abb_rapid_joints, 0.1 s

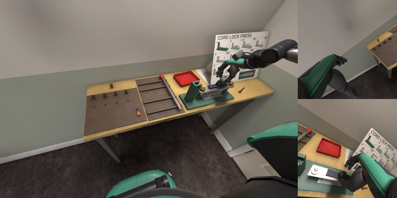R joints 63 108 -65 110 79 -44 29, 436 -533 140, 1 0 -100, 96 -29 1, 39, tips 15 20 124, 24 73 125, 6 74 126, -10 40 66, -22 39 59. L joints 94 101 -41 129 101 -92 32, 351 349 370, 0 0 -100, -100 0 0, 96, tips 15 12 123, 21 -106 124, 4 -106 125, -13 -107 122, -28 -104 102. Torso joints 220. Base. Head -18 42. Camera 144 -26 479, 60 -23 -77, -31 -95 5
T_ROB_R: MoveAbsJ [62.9,108.3,-64.8,109.9,79.5,-43.6,29.1], vmax, fine, tool0;
T_ROB_R: g_MoveTo 38.9;
T_ROB_R: Set_thumb [14.8,19.7,124.1];
T_ROB_R: Set_index [23.9,73.4,125.4];
T_ROB_R: Set_middle [6.4,73.8,125.5];
T_ROB_R: Set_ring [-9.9,40.0,65.7];
T_ROB_R: Set_little [-21.6,38.7,59.2];
T_ROB_L: MoveAbsJ [93.8,100.7,-40.6,128.9,100.7,-91.6,31.7], vmax, fine, tool0;
T_ROB_L: g_MoveTo 96.0;
T_ROB_L: Set_thumb [15.1,12.0,123.1];
T_ROB_L: Set_index [21.1,-105.7,124.2];
T_ROB_L: Set_middle [4.0,-106.2,125.3];
T_ROB_L: Set_ring [-12.5,-106.9,121.5];
T_ROB_L: Set_little [-28.1,-104.4,102.2];
Set_torso [220.5];
Set_base [0.0,0.0,0.0];
Set_head [-18.0,42.1];

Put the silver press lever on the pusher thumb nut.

T_ROB_R: MoveAbsJ [63.7,107.5,-63.6,109.3,83.9,-44.1,21.9], vmax, fine, tool0;
T_ROB_R: g_MoveTo 30.2;
T_ROB_R: Set_thumb [14.8,24.3,124.1];
T_ROB_R: Set_index [23.9,69.2,125.4];
T_ROB_R: Set_middle [6.4,69.5,125.5];
T_ROB_R: Set_ring [-9.9,40.0,65.8];
T_ROB_R: Set_little [-20.9,39.4,58.8];
T_ROB_L: MoveAbsJ [93.8,100.6,-40.6,128.9,100.7,-91.6,31.7], vmax, fine, tool0;
Set_base [0.1,-0.1,0.0];
